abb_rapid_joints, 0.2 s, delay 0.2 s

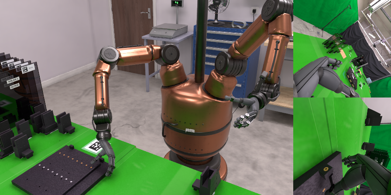R joints 29 69 27 85 -62 4 -76, 618 -148 28, 64 -18 -75, 2 98 -22, 81, tips 12 -9 104, 18 87 104, 3 88 105, -11 89 102. L joints 49 15 7 135 -57 -63 117, 456 325 357, 71 -68 17, -69 -63 36, 81, tips 13 10 103, 18 -89 104, 3 -89 105, -11 -90 102. Torso joints 173. Camera 1243 542 768, -74 -52 -42, -56 83 -4
T_ROB_R: MoveAbsJ [29.4,69.0,27.1,85.3,-61.7,4.0,-76.3], vmax, fine, tool0;
T_ROB_R: g_MoveTo 80.6;
T_ROB_R: Set_thumb [12.5,-9.1,103.7];
T_ROB_R: Set_index [17.8,87.4,104.5];
T_ROB_R: Set_middle [3.3,88.0,105.3];
T_ROB_R: Set_ring [-10.5,88.7,102.2];
T_ROB_L: MoveAbsJ [49.2,14.9,7.5,135.4,-57.4,-63.0,117.0], vmax, fine, tool0;
T_ROB_L: g_MoveTo 80.6;
T_ROB_L: Set_thumb [12.6,10.3,103.3];
T_ROB_L: Set_index [17.8,-89.0,104.3];
T_ROB_L: Set_middle [3.3,-89.5,105.3];
T_ROB_L: Set_ring [-10.6,-90.1,102.1];
Set_torso [173.4];

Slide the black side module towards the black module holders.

T_ROB_R: MoveAbsJ [29.4,69.5,26.9,85.0,-61.8,3.7,-76.4], vmax, fine, tool0;
T_ROB_R: g_MoveTo 80.4;
T_ROB_R: Set_thumb [12.6,-9.9,103.6];
T_ROB_R: Set_index [17.7,87.8,105.6];
T_ROB_R: Set_ring [-10.6,88.9,102.2];
